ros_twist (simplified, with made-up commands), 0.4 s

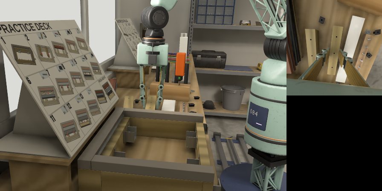R 727 11 45, 0 0 -100, -90 43 0, 37. Base. Camera 1155 1000 388, -35 -89 -28, -93 36 3

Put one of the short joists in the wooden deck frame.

twist: {linear: {x: 0.013, y: 0.036, z: 0.093}, angular: {x: 0.00, y: 0.00, z: -0.18}}
gripper: {position: 0.028}
cmd_vel: {linear: {x: 0.000, y: 0.000}, angular: {z: 0.000}}
